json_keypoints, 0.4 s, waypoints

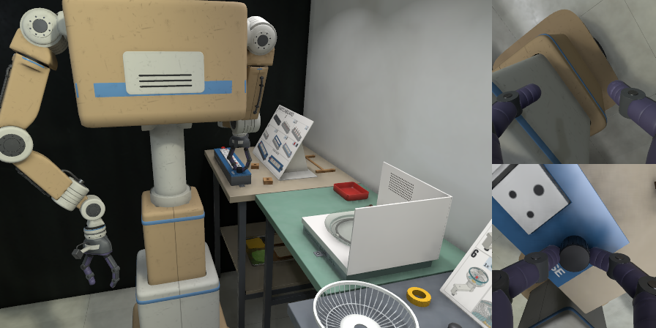R 354 -316 931, 0 -1 -100, -64 -77 1, 20, tips 0 -18 146, 0 19 146. L -55 225 755, -18 -2 -98, 53 84 -11, 58, tips 0 38 146, 0 -37 147. Base. Camera -1019 50 1454, 91 -26 -34, -27 -96 1
{"right": {"points": [353.6, -314.5, 1050.7, 366.8, -300.0, 930.6, 340.9, -331.1, 930.8], "thumb": [0.0, -18.4, 145.7], "index": [0.0, 18.6, 146.0]}, "left": {"points": [-34.1, 227.4, 873.0, -34.7, 257.6, 750.5, -76.0, 191.9, 759.3], "thumb": [0.0, 37.7, 146.3], "index": [0.0, -37.0, 146.7]}, "base": [0.0, 0.0, 0.000]}

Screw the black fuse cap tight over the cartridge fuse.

{"right": {"points": [353.4, -316.1, 1050.7, 365.0, -311.1, 930.7, 342.9, -322.5, 930.7], "thumb": [0.0, -4.0, 140.2], "index": [0.0, -0.9, 138.4]}, "left": {"points": [-34.2, 227.0, 873.1, -34.4, 257.5, 750.6, -76.2, 191.3, 759.5], "thumb": [0.0, 38.3, 145.9], "index": [0.0, -38.1, 146.7]}, "base": [-0.1, 0.0, 0.000]}
